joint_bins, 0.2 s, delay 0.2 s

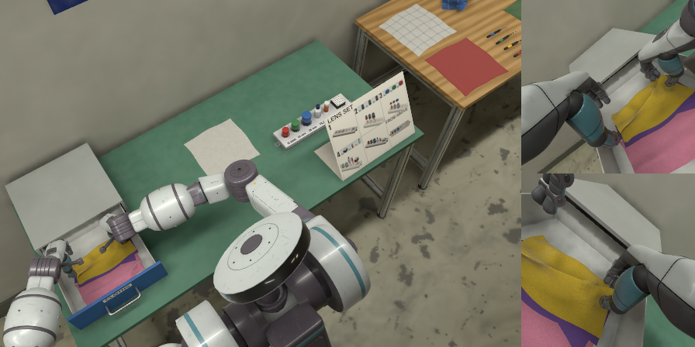R joints 96 2 -92 79 37 -74 76, 752 267 55, 0 0 -100, 99 16 0, 30, tips 22 33 153, 30 83 155, 6 83 155. L joints 96 77 -84 106 67 -47 27, 708 452 142, 0 0 -100, -99 16 0, 70, tips 21 -12 153, 30 -103 154, 5 -103 154. Torso joints 473. Base. Camera -260 201 1742, 46 -27 -85, -57 -82 -5

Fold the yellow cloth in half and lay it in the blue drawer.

128 128 128 128 128 128 128 34 127 129 128 128 125 128 128 126 128 128 128 128 128 128 128 128 151 128 128 128 128 128 128 128 128 128 128 128 128 128
